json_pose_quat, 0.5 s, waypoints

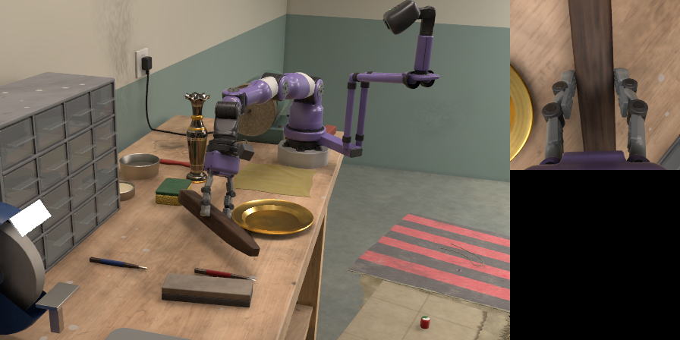R 463 338 67, 31 37 -88, 95 -2 32, 38. Camera 985 1303 555, -50 -79 -34, -85 52 4
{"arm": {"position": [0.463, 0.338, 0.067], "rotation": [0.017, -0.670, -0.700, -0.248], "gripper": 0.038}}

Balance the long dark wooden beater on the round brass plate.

{"arm": {"position": [0.358, 0.318, 0.074], "rotation": [0.068, -0.686, -0.696, -0.201], "gripper": 0.028}}
